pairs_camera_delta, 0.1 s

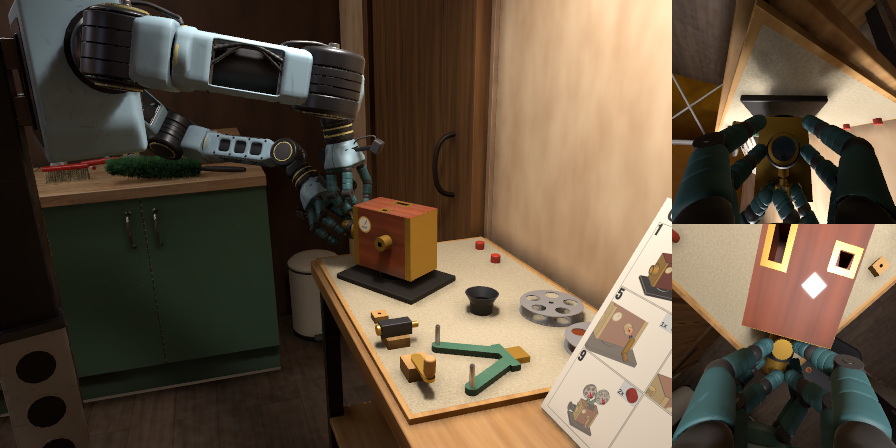R 35 -36 1118, 20 95 22, -49 29 -82, 17, tips 19 -17 131, 19 15 131, -19 7 129, -19 -8 128. L 20 14 1163, 57 75 -33, 71 -25 66, 36, tips 19 26 131, 19 -26 131, -19 -27 132, -19 27 131. Base. Camera 456, -5 -95 -31

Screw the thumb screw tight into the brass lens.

R: position x=-2 y=+1 z=-1 rotation rx=-0.1 ry=-5.0 rz=-1.1 grip=-14 thumb thumb_x=+0 thumb_y=+5 thumb_z=-1 index index_x=-2 index_y=-5 index_z=-1 middle middle_x=+0 middle_y=+2 middle_z=+1 ring ring_x=+0 ring_y=-1 ring_z=+0 | L: position x=+0 y=+0 z=+0 rotation rx=+0.1 ry=+0.0 rz=+0.0 grip=+1 thumb thumb_x=+0 thumb_y=+0 thumb_z=+0 index index_x=+0 index_y=+0 index_z=+0 middle middle_x=+0 middle_y=+0 middle_z=+0 ring ring_x=+0 ring_y=+0 ring_z=+0 | base forward=+0 left=+0 turn_left=+0.0
